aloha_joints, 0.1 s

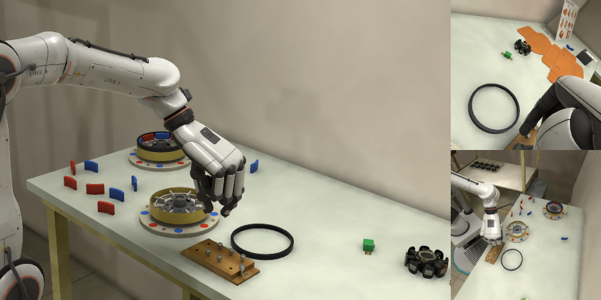R joints -31 -5 115 -61 79 70, 514 129 952, 0 1 -100, 69 -73 -1, 4, tips 21 48 176, 22 86 178, 9 61 104, -14 57 93, -30 56 84. Torso joints 371. Base. Camera 12 -907 1544, 41 83 -37, 90 -43 4
[-0.540, -0.095, 2.011, -1.072, 1.374, 1.226, 0.03, 0.021, 0.048, 0.176, 0.022, 0.086, 0.178, 0.009, 0.061, 0.104, -0.014, 0.057, 0.093, -0.030, 0.056, 0.084, 0.371, 0.000, 0.000, 0.000]

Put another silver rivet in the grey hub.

[-0.411, -0.203, 2.122, -1.012, 1.197, 1.091, 0.03, 0.021, 0.048, 0.176, 0.023, 0.085, 0.178, 0.009, 0.061, 0.105, -0.014, 0.057, 0.094, -0.030, 0.056, 0.084, 0.371, 0.000, 0.000, 0.000]
